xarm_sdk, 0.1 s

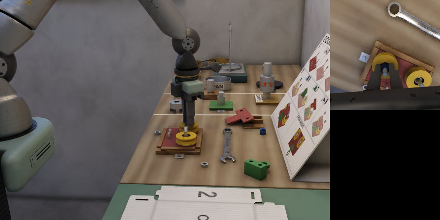R 282 -429 53, 0 -1 -100, -87 -50 0, 16. Camera -811 -531 459, 94 14 -32, 14 -99 -4
arm.set_servo_cartesian([282.5, -428.6, 53.2, 179.9, -0.3, -59.9])
arm.set_gripper_position(120)

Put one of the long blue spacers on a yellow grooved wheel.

arm.set_servo_cartesian([282.5, -428.7, 52.2, 179.8, 0.2, -59.9])
arm.set_gripper_position(205)
